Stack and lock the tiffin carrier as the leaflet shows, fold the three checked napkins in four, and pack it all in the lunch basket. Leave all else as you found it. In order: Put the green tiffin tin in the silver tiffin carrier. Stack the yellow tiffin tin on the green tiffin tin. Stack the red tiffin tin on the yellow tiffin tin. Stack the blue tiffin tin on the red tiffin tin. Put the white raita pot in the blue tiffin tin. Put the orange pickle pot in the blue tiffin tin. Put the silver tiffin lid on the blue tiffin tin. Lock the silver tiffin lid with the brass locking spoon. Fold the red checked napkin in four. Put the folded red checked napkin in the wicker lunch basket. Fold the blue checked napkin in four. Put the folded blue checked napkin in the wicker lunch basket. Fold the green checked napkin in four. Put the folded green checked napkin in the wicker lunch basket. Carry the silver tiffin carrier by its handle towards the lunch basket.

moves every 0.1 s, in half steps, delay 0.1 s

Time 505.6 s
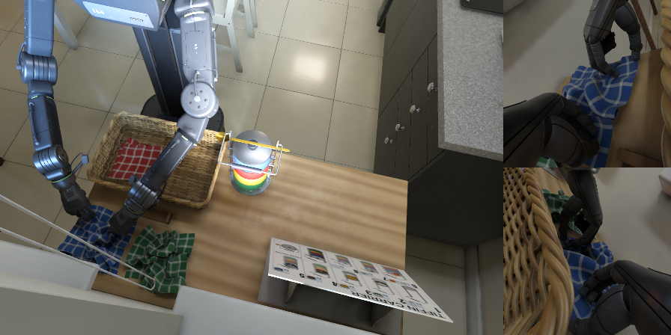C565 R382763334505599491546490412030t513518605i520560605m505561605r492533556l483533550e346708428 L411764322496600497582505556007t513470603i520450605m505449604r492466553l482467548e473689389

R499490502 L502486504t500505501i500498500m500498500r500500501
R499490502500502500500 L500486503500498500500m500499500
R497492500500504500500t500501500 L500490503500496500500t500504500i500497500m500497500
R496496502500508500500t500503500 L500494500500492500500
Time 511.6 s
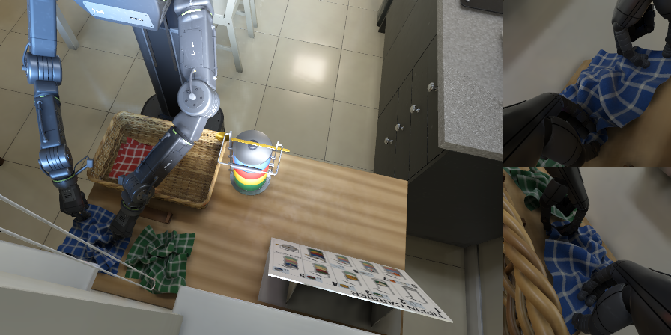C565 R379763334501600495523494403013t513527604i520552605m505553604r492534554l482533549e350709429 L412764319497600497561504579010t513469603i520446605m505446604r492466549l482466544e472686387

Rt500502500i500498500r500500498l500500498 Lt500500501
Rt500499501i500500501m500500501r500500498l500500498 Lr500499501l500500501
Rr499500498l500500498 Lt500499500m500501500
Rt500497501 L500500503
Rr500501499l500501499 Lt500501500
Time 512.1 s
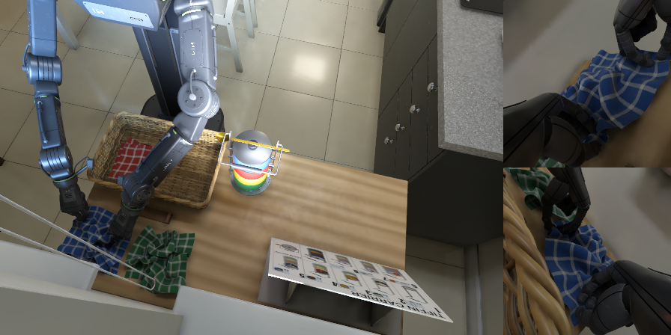C565 R379764334501600494523494403004t513533602i519548604m505551604r492533550l482533545e350709429 L412764319497600497561504579009t513469603i520447605m505447604r492465550l482466545e473686387

Rt500496501r500501500l500501500 Lr500500501l501500501
Ri501501501r500501501l500500501 Lt499502501m500500501r500501502
Rt499495502r500500502l500500502 Li500499501l500501502
Rm500501501r500500502 Lt499503501r500501502
Rr500500502l500500502 Lt499502500
Rm500500501r500500502 Li500501500l501500501
Rt500497501m500499500 Lr500500501
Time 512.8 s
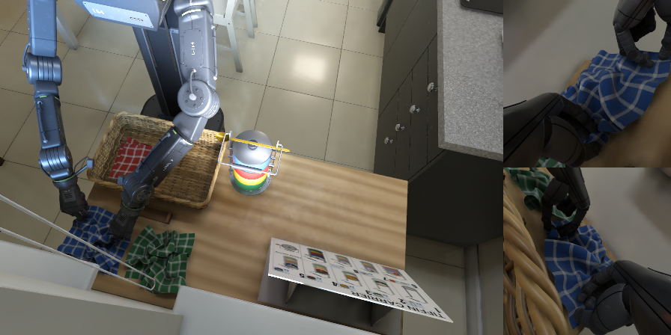C565 R379764334501600494523494403007t513531603i520549605m505552605r492534552l482534547e349709429 L412764319497600497561505579011t513470604i520447606m505447605r492466553l482467548e473686387

Rl501499501 Lt500501501
R500498503i500499500r500500501 Lt500502501r500500501l500500501
R500494503 Li500502500m500502500r500500502l500500502
R500490503 Lt500498499i500503499m500502499l500500501
R500486500 Lt500494498i500505498m500504498r500500499l500500499
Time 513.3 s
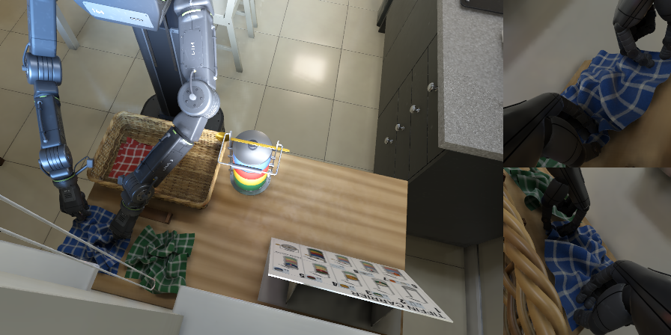C565 R379763334501600494523494403008t513529604i520549605m505551605r492534554l482533549e349709429 L412764319497600497561504579010t513471604i520448605m505448605r492466555l482467549e473686387

Rt500498500i500502500m500501500r500500501l500500501 Lt501491497i499505498m500505498r500500497
R501492498i500503500m500502500 Ll501500498
R503496500500498500500t500494500i500508500m500506500r500500501l500500501 Lt500496499r500500498l501500498
R503498500500496500500t500497500i500504500m500503500 Li500501500m500501500r500500498
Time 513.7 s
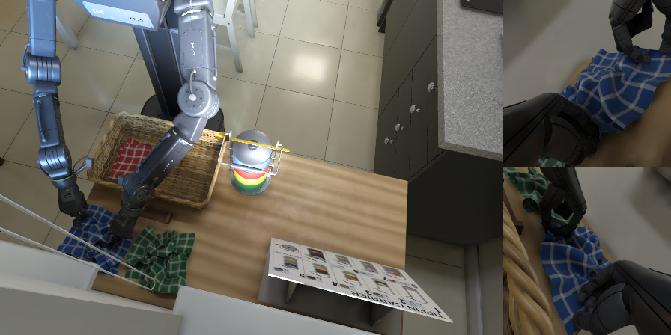C565 R379762333501600494523494403012t513527604i520551605m505552605r492534555l482533549e349709429 L412764319497600497561504579000t513464602i519453604m505452603r492466552l482467548e473686387

R504498498500494500500t500494500i500507500m500506500 Lr500500498l500500498
R503498497500494500500t500497500i500503500m500502500 Lr500500498l500500498
R503498497t500494500i500506500m500505500 Lt500497499i500502500m500502500r500500498
R501498498502496501500t500497500i500502500m500502500 Lr500500498l500499498
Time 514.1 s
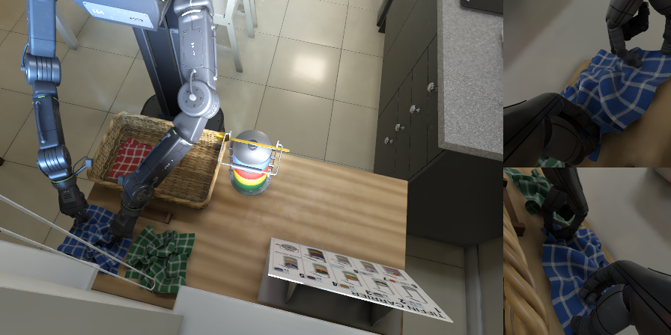C565 R380762333501600495526494404024t513521604i520558605m505557605r492534555l482533550e349708428 L412764319497600497561504579000t513464602i519453604m505452604r492466550l482467545e473686387

R503498497502496501500t500495500i500505500m500505500 Lr500499498
R503498497500494500500t500497500i500502500m500503500 Lm500502499
R504498498500494500500t500495500i500505500m500505500 Lt500496499i500502499l500499499
R503498500500494500500t500498500i500502500m500502500 Lr500499499
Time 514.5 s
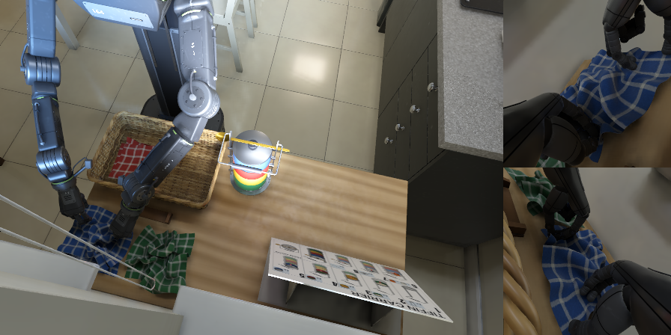C565 R380762332501600495529495404033t513517604i520562605m505562605r492534555l482533550e350707427 L412764319497600497561504579000t513464602i519453604m505453604r492466548l482466544e473686387

R504498498t500495500i500505500m500505500
R503498497500496500500t500497500i500502500m500502500
R503498497500496500500t500496500i500504500m500504500 Lr499499499
hold
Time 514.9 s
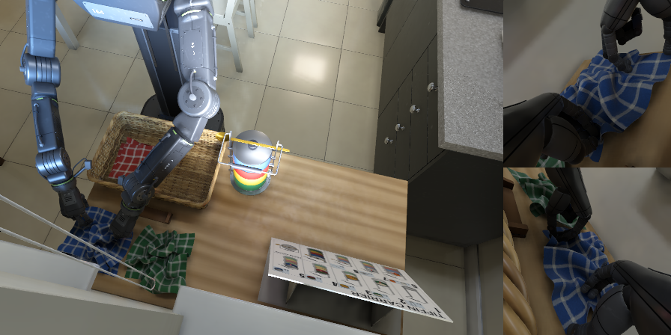C565 R381762331501600496532495405042t512512604i520566605m505566605r492534555l482533550e351706425 L412764319497600497561504579000t513464602i520453604m505453604r492465547l482465543e473686387

R502498501
R500502503
R500504503
R500506503
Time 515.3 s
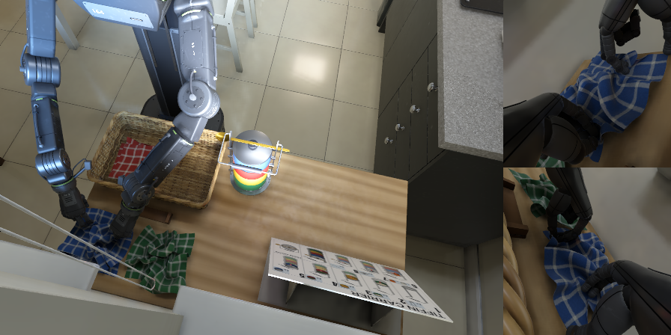C565 R381762331501600496533495406046t512510604i520569605m505569605r492534555l482533550e351706425 L412764319497600497561504579000t513464602i520453604m505453604r491464547l482465543e473686387

R499506502
R499508502
R499506502
R500504503
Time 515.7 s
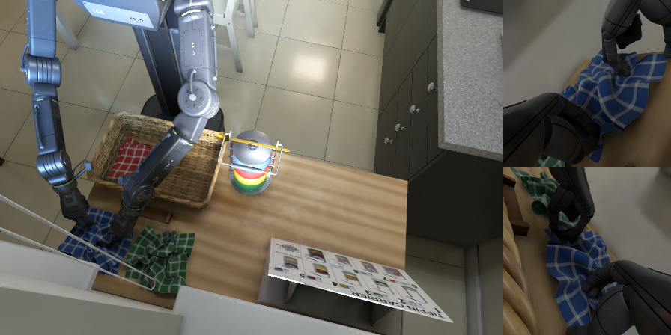C565 R381763331501600496533495406046t512510604i520569605m505569605r492534555l482533550e352706425 L412764319497600497561504579000t513464602i520453604m505453604r491464547l482465543e473686387

R499504504
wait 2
Rt501500501i500499500m500499500
hold
Rt500502501i500497500m500497500
Rt500505500i500498500m500498500
Rt501510499i500496500m500497500r500500498l500501498
Rt501512498i499496499m500496499l501500498
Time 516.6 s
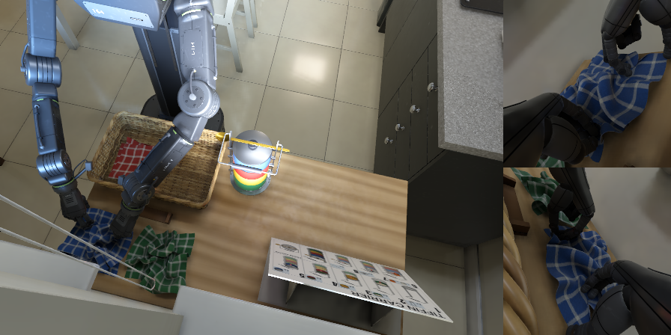C565 R381763331501600496533496406042t512511605i520566605m505566605r492534555l482533550e352705424 L412764319497600497561504579000t513464602i520453604m505453604r491464547l482465543e473686387

Rt501513498i499495499m500495499r500500497l501500498
Rt501511498i500496499m500495499l501500498
Rt500505500i500497500m500497500r500500498l500500498
Rt500504500i500497500m500497500r500500498l500500498
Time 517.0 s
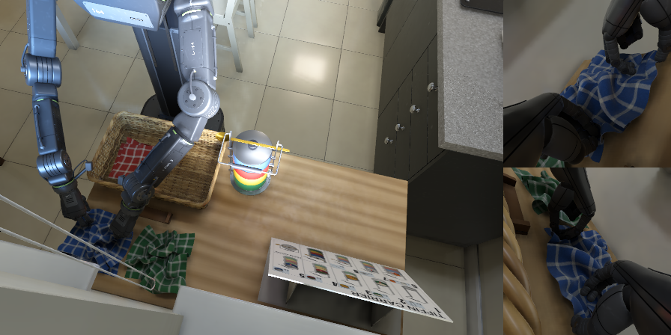C565 R381764331501600496533496406025t513523603i519561604m505561604r492534552l483533547e352705424 L412764319497600497561504579000t513464602i520453604m505453604r491464547l482465543e473686387

Rt500501500r500500498l500500498
Rt500504500i500497500m500497500r500500498
Rt500502500l500501499
Rt500505499i500497500m500497500r499501498l500501499
Rt500505499i500497500m500497500
Rt500506499i500497500l500501499
Rt500505499m500497499r500501499
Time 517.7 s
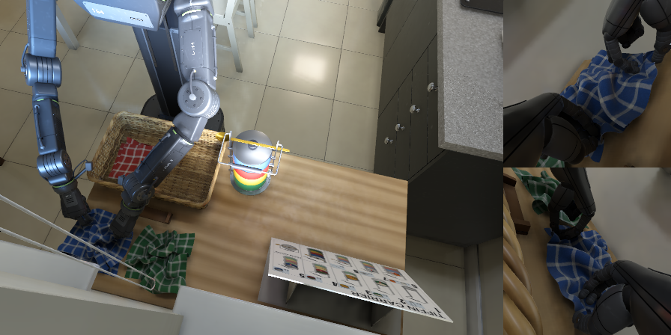C565 R381764331501600496533496406016t513527603i519555605m505556604r492534548l482534544e352706425 L412764319497600497561504579000t513464602i520453604m505453604r491464547l482465543e473686387

Rt500504499i500497499m500497499l500501499
Rt500503499r500501499
Rm500498500r500501499
Rt500502500
Ri500499500
Rm500499500
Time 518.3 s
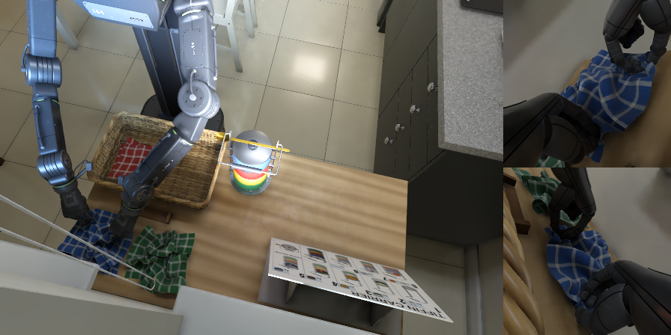C565 R381764331501600495533495406006t513533602i519552604m505552604r492536547l482535543e352706425 L412764319497600497561504579000t513464602i520453604m505453604r491464547l482465543e473686387

Rt500502500i500498500
Rm500498500
Rt500501500
Rt500499501i500500501m500499501
Rt500498501m500500501r500500501l500499501
Rt500502500i500498500m500499500
Rm500498499
Rt500504499i500497499m500497499
Rt500505498r500500499l500501499
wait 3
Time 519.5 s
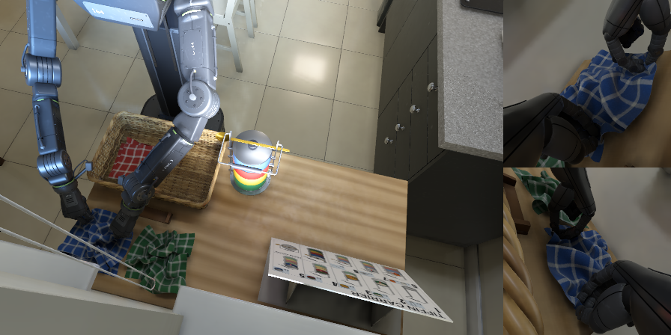C565 R381764331501600496533495406001t513535602i520549604m505549604r492536547l481535543e352706425 L412764319497600497561504579000t513464602i520453604m505453604r491464547l482465543e473686387

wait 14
R500498503 L500496503
R500494503 L500492503
R499488502 L500486503
R499484502 L499482504
R500480503 L499480504
R500480503 L499480504
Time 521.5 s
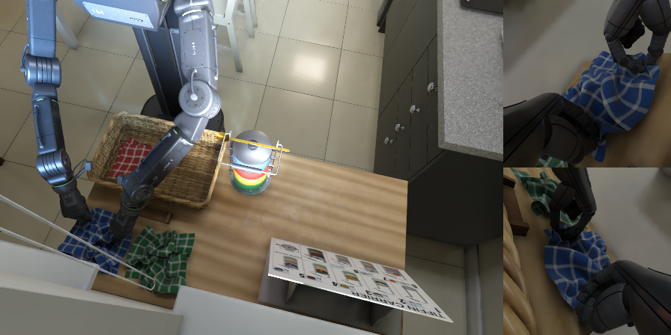C565 R381763331501600496533495406000t513536602i520548604m505548604r492536547l481535543e351706425 L412762319497600497561504579000t513463602i520453604m505453604r491464547l482465543e474685387

R500480503e491492495 L500480503
R500480503 L500480503
R500482503 L500484503
R500488503 L499486504
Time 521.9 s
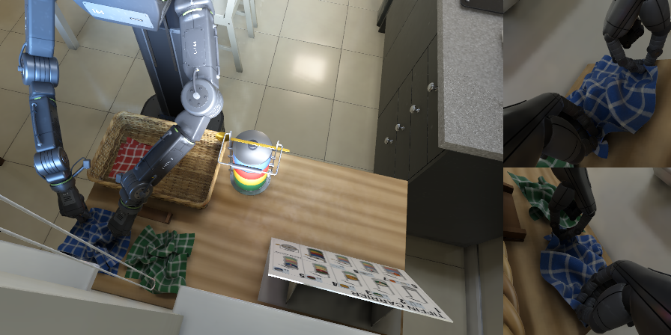C565 R381759331501600495532495406000t513536602i520548604m505548604r492536547l481535543e350705425 L412759319497600497561504579000t513463602i520453604m505453604r491464547l482465543e475683386

R500492503
L499494504
hold
hold
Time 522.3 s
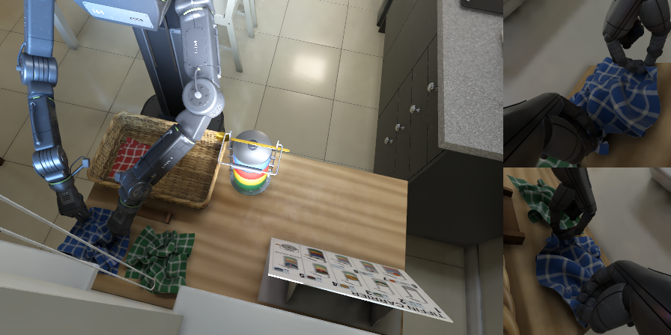C565 R381758331501600496533495406000t513536602i520548604m505548604r492536547l481535543e349705425 L412758319497600497561504579000t513463602i520453604m505453604r491464547l482465543e476682386

R499496502 L500496503
R500488503e501488496 L500488503e494488498
R500476503e501476496 L500478503e494476498
R500464503e503462497 L499464504e493464499
R500452503e503452497 L499452504e494456500
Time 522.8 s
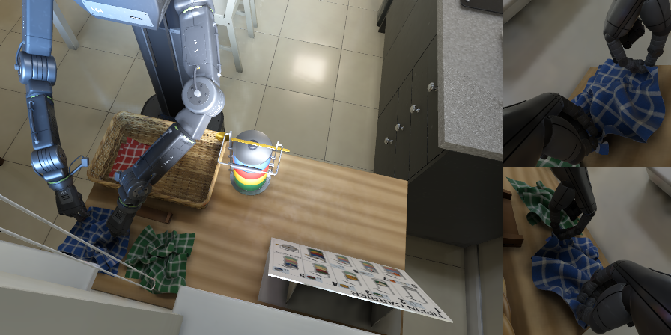C565 R381756331501600496533495406000t513536602i520548604m505548604r492536547l481535543e349704425 L412756319497600497561504579000t513463602i520453604m505453604r491464547l482465543e476680386

R500440503e503446497 L499440504e498448499
R499434504e500444497 L500434503e500444497
R497438503e500444497 L500438503e498444499
R499444502e503444497 L499442504e496446499
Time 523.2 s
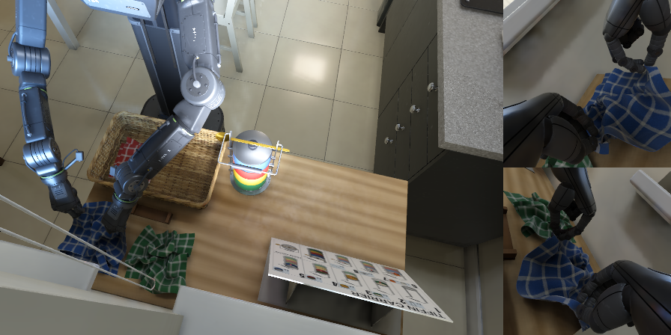C565 R381745331501600496533495406000t513536602i520548604m505548604r492536547l481535543e348695425 L412745319497600497561504579000t513463602i520453604m505453604r491464547l482465543e477672386

R500446503e504444495 L499446504e496450499
R500446503e504444495 L500446503e494448500
R500444503e503444497 L502444504e494448500
R500444503e503444497 L499444504e496448499
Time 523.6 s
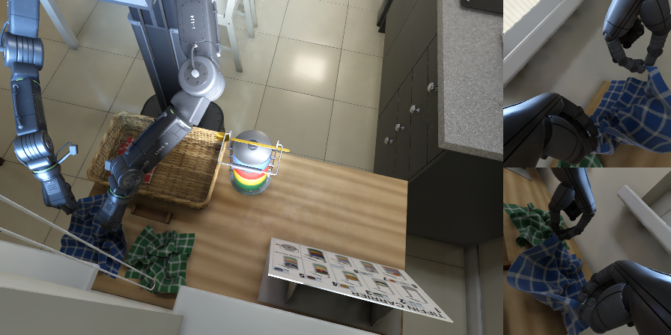C565 R381736331501600496533495406000t513536602i520548604m505548604r492536547l481535543e348686425 L412736319497600497561504579000t513463602i520453604m505453604r491464547l482465543e477662386

R500446503e504446495 L499446504e494450500
R500448503e503446497 L500446503e494450500
R500446503e503446497 L500446503e494450500
R500446503e503446497 L500446503e496450499
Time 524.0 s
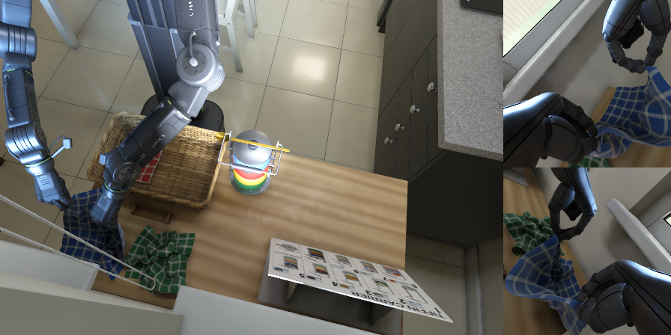C565 R381727331501600496533495406000t513536602i520548604m505548604r492536547l481535543e348677425 L412727319497600497561504579000t513463602i520453604m505453604r491464547l482465543e477653386

R499448504e504446495 L499448504e494452500
R499448504e504444495 L500448506e494450500
R499444504e504442495 L499444504e494446500
R500442503e504442495 L499442504e496446499
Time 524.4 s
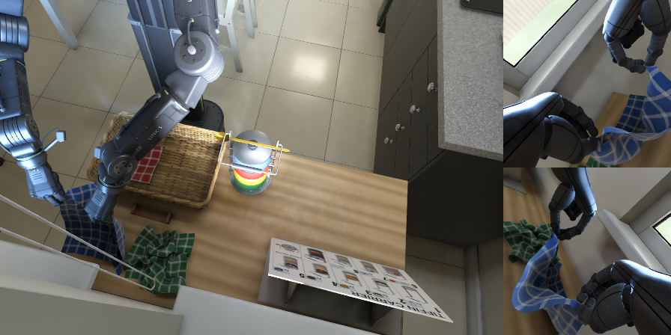C565 R381718331501600496533495406000t513536602i520548604m505548604r492536547l481535543e348668425 L412718319497600497561504579000t513463602i520453604m505453604r491464547l482465543e477644386

R499444502e504444495 L500444503e493448499
R499446502e504444495 L500446503e494450500
R500452503e505444497 L500452503e492452501
R500462503e507446495 L499460504e489458501
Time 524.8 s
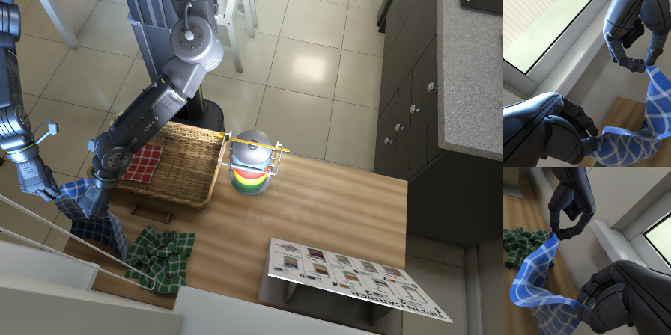C565 R381709331501600496533495406000t513536602i520548604m505548604r492536547l481535543e348659425 L412709319497600497561504579000t513463602i520453604m505453604r491464547l482465543e477635386

R499474504e507462495 L500474506e489470501
R499486504 Le492486501
L499494504
hold
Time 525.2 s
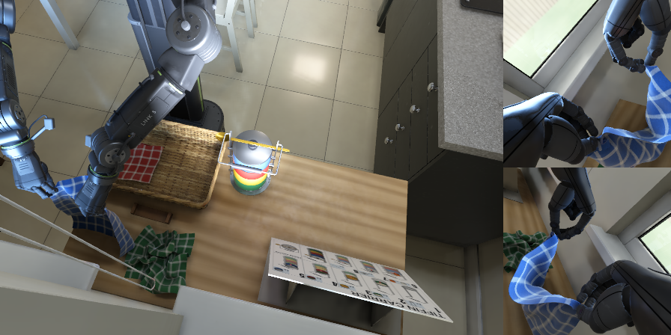C565 R381705331501600496533495406000t513536602i520548604m505548604r492536547l481535543e349652425 L412705319497600497561504579000t513463602i520453604m505453604r491464547l482465543e476629386

hold
hold
hold
hold
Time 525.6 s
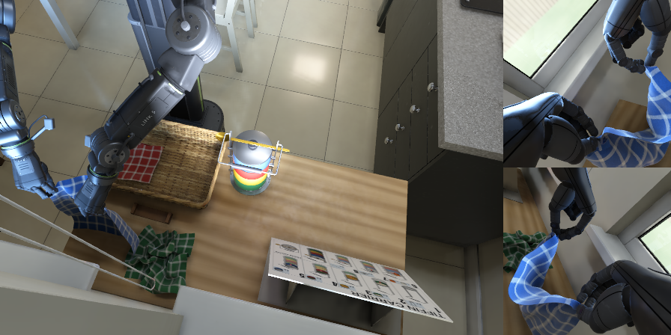C565 R381705331501600496533495406000t513536602i520548604m505548604r492536547l481535543e349652425 L412705319497600497561504579000t513463602i520453604m505453604r491464547l482465543e476629386

hold
hold
hold
hold
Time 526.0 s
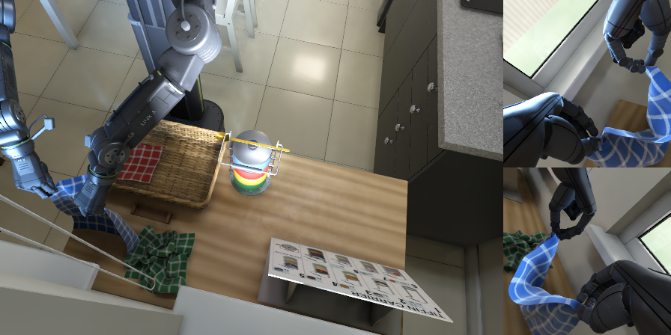C565 R381705331501600496533495406000t513536602i520548604m505548604r492536547l481535543e349652425 L412705319497600497561504579000t513463602i520453604m505453604r491464547l482465543e476629386

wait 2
R498488509 L505488510
R497478513 L508478515500502500500
R495464522 L515464523
R494456526 L518452528500504500500
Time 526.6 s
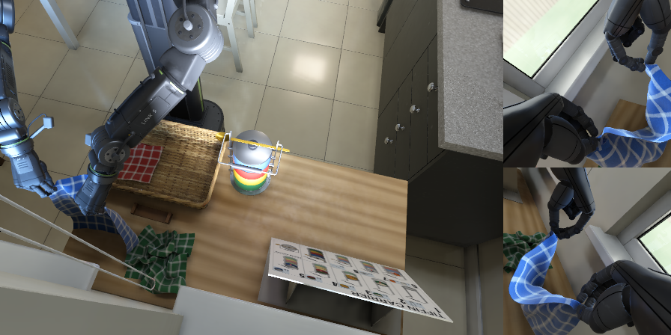C565 R381703331501600496533495406000t513536602i520548604m505548604r492536547l481535543e348652426 L413703320497600497561504579000t513463602i520453604m505453604r491464547l482465543e478628386

R491448529 L523446532501504498500
R493446530501502498500 L523446532501504498500
R491446532 L524446533501504498500
R490446531 L523446532501504498500
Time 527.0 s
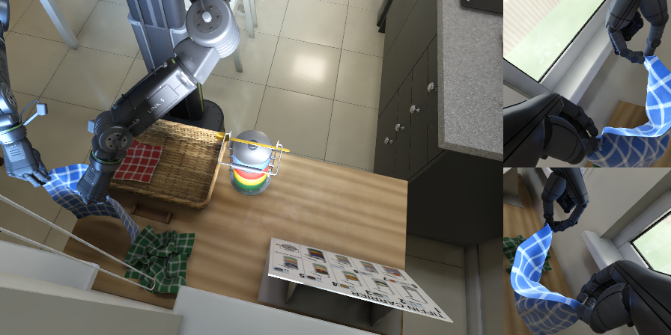C565 R380695336501600495532495405000t513536602i520548604m505548604r492536547l481535543e342654429 L416695324497600497563504578000t513463602i520453604m505453604r491464547l482465543e487623387

R490444531 L523446532501506498500
R493444530502502501500 L523444532
R491444532 L523446532502504501500
R491446532 L523446532502504501500e539466509
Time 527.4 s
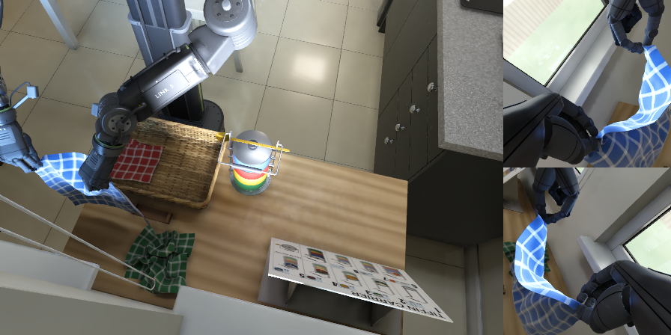C565 R378686341501600496531495405000t513536602i520548604m505548604r492536547l481535543e338654432 L420686329498600497565504576000t513463602i520453604m505453604r491464547l482465543e495619388

R493446530 L523446532502504501500
R491448529e472484500 L523448532501506498500
R492456525501502498500e470478495 L518454528
R493466520e471478494 L513464522
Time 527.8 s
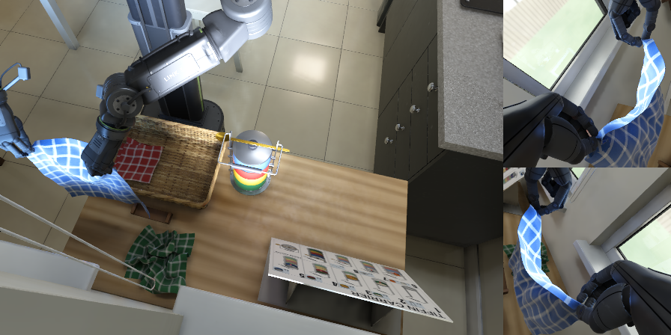C565 R377677346501600496531496405000t513536602i520548604m505548604r492536547l481535543e333653433 L424677334497600497567504574000t513463602i520453604m505453604r491464547l482465543e503613391

R495480512e484484494 L507478514
hold
hold
R500498503
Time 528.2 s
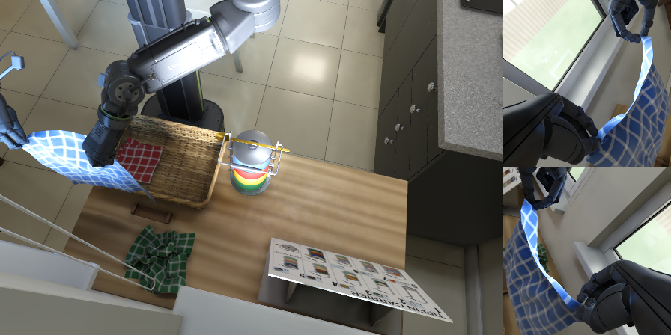C565 R376672348501600496530496405000t513536602i520548604m505548604r492536547l481535543e329651433 L426672337498600497568503574000t513463602i520453604m505453604r491464547l482465543e506610392

hold
hold
hold
hold
